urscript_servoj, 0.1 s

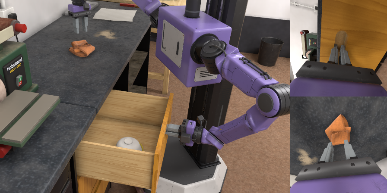R joints 144 68 51 108 71 119 -117, 452 -342 373, 0 0 -100, 93 36 0, 36. L joints 57 96 36 132 -142 68 42, 236 216 130, 76 -64 -8, -7 4 -100, 10. Torso joints 542. Base. Camera 700 1096 876, -33 -79 -52, -93 36 5
servoj([2.5110, 1.1844, 0.8940, 1.8787, 1.2336, 2.0714, -2.0427]) # right
rq_move(157) # right
servoj([0.9988, 1.6709, 0.6241, 2.3100, -2.4794, 1.1781, 0.7376]) # left
rq_move(227) # left
set_torso([0.542])
set_base([0.000, 0.000, 0.0000])

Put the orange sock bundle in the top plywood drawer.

servoj([2.5030, 1.1886, 0.8921, 1.8812, 1.2323, 2.0604, -2.0376]) # right
servoj([0.9977, 1.6900, 0.6315, 2.3221, -2.4727, 1.1425, 0.7398]) # left
rq_move(174) # left
